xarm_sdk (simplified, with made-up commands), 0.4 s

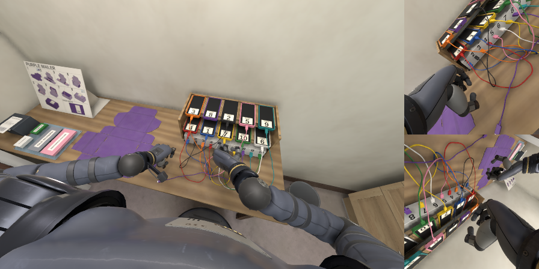R 399 -21 235, 95 -12 -27, -1 91 -41, 6, tips 17 31 107, 18 62 108, 6 44 74, -10 40 66, -21 39 60. L 340 232 100, 8 0 -100, -96 26 -8, 10, tips 18 -30 107, 18 -65 108, 6 -44 74, -10 -40 66, -21 -39 59. Base. Head 14 55. Camera 120 17 690, 56 14 -82, 24 -97 0
right.set_servo_cartesian([398.7, -21.2, 234.8, -123.6, 60.2, -127.0])
right.set_gripper_position(56)
right.move_thumb(17.1, 31.4, 106.9)
right.move_index(17.9, 61.9, 107.9)
right.move_middle(6.1, 43.6, 74.4)
right.move_ring(-10.0, 40.2, 66.0)
right.move_little(-21.3, 39.3, 59.7)
left.set_servo_cartesian([339.9, 231.8, 100.3, -175.7, 1.1, -105.0])
left.set_gripper_position(85)
left.move_thumb(17.7, -29.5, 106.8)
left.move_index(17.7, -64.7, 108.0)
left.move_middle(6.2, -43.5, 74.2)
left.move_ring(-9.8, -40.4, 65.9)
left.move_little(-21.4, -39.2, 59.4)
base.move(0.0, 0.0, 0.0)
head.move(13.8, 55.0)

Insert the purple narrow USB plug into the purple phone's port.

right.set_servo_cartesian([398.6, -21.3, 234.8, -123.6, 60.2, -127.0])
right.move_thumb(16.8, 30.9, 106.9)
right.move_index(17.9, 61.9, 107.7)
right.move_middle(6.0, 43.7, 74.5)
right.move_ring(-10.0, 40.0, 66.7)
right.move_little(-21.0, 39.4, 59.8)
left.set_servo_cartesian([295.5, 250.6, 63.5, -175.4, 1.4, -88.2])
left.set_gripper_position(91)
left.move_thumb(17.6, -28.6, 106.8)
left.move_index(17.6, -64.5, 108.0)
left.move_middle(6.2, -43.6, 74.1)
left.move_ring(-10.2, -40.5, 65.5)
left.move_little(-21.1, -39.4, 58.7)
head.move(13.9, 55.0)
